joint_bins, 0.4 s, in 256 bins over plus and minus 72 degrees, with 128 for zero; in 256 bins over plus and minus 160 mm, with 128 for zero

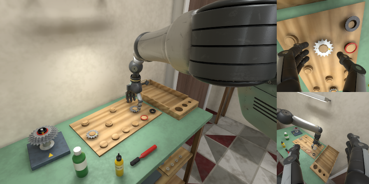R joints 40 52 -4 133 -66 2 165, 512 -113 537, 51 81 -28, 85 -43 31, 126, tips 0 -75 145, 23 74 147, 0 74 147, -23 74 147. L joints 78 6 -117 25 -67 19 131, 684 214 66, 0 0 -100, -97 -26 0, 79, tips 0 49 145, 23 -47 147, 0 -47 147, -23 -47 147. Torso joints 858. Base. Camera -116 427 603, 84 -24 -49, -27 -96 2

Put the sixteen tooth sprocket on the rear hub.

128 128 128 128 128 128 128 255 128 128 128 128 128 128 128 128 128 128 128 128 128 130 131 132 128 125 128 161 128 128 128 128 128 128 128 128 128 128 128 128 128 128 128 128
